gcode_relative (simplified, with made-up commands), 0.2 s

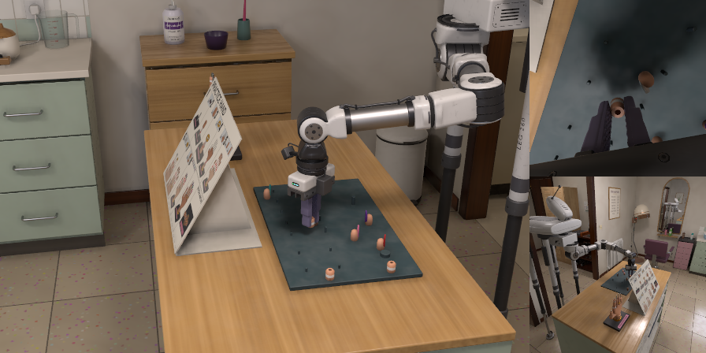R 748 236 50, 0 0 -100, -87 -50 0, 17. Base. Camera 1308 1527 825, -30 -85 -43, -94 33 0

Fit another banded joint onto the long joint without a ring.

G91 G1 X3.4 Y-26.8 Z32.5 A0.0 B-0.1 C-1.7 S0.0
